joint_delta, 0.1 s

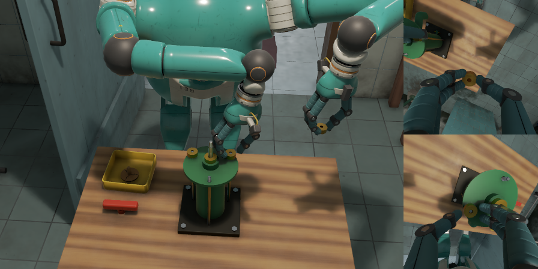R joints 131 24 -79 79 -81 101 -25, 479 64 210, 7 -21 -97, 30 -93 22, 31, tips 0 -24 146, 12 23 146, -12 24 147. L joints 141 86 -95 99 -62 89 146, 504 266 301, 4 -14 -99, -24 96 -14, 15, tips 0 16 145, 12 -16 145, -12 -16 145. Torso joints 372. Base. Camera 1347 -26 1049, -74 1 -67, 3 100 -1

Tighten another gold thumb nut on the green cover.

R486536518585454466247499t500500500i500500500m500499499 L500500500500500500500485t500480491i500514495m500518492 B500500500
